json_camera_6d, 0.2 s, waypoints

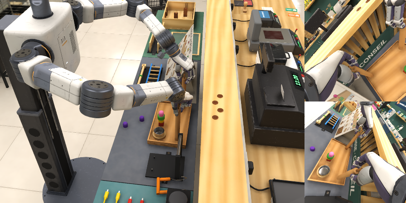R 112 41 1340, 2 77 64, 43 -58 69, 14, tips 15 31 124, 23 60 125, 6 60 125, -10 43 56, -22 42 51. L 154 -104 1512, 2 77 63, -91 -24 32, 14, tips 14 -33 124, 23 -62 125, 6 -62 125, -10 -43 56, -22 -41 51. Camera 1887, -2 -77 -64
{"right": {"position": [0.112, 0.041, 1.340], "rotation": [-0.902, -0.262, 0.343, 0.431, -0.583, 0.689], "gripper": 0.014, "thumb": [0.015, 0.031, 0.124], "index": [0.023, 0.060, 0.125], "middle": [0.006, 0.060, 0.125], "ring": [-0.010, 0.043, 0.056], "little": [-0.022, 0.042, 0.051]}, "left": {"position": [0.154, -0.104, 1.512], "rotation": [-0.405, 0.586, -0.702, -0.914, -0.243, 0.325], "gripper": 0.014, "thumb": [0.014, -0.033, 0.124], "index": [0.023, -0.062, 0.125], "middle": [0.006, -0.062, 0.125], "ring": [-0.010, -0.043, 0.056], "little": [-0.022, -0.041, 0.051]}}

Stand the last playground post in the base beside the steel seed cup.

{"right": {"position": [0.112, 0.041, 1.340], "rotation": [-0.787, -0.375, 0.490, 0.616, -0.510, 0.600], "gripper": 0.000, "thumb": [0.016, 0.048, 0.119], "index": [0.022, 0.054, 0.123], "middle": [0.006, 0.051, 0.121], "ring": [-0.010, 0.044, 0.056], "little": [-0.022, 0.042, 0.051]}, "left": {"position": [0.155, -0.105, 1.513], "rotation": [-0.593, 0.520, -0.615, -0.805, -0.364, 0.469], "gripper": 0.000, "thumb": [0.017, -0.052, 0.117], "index": [0.021, -0.050, 0.120], "middle": [0.007, -0.054, 0.122], "ring": [-0.011, -0.043, 0.056], "little": [-0.021, -0.041, 0.050]}}
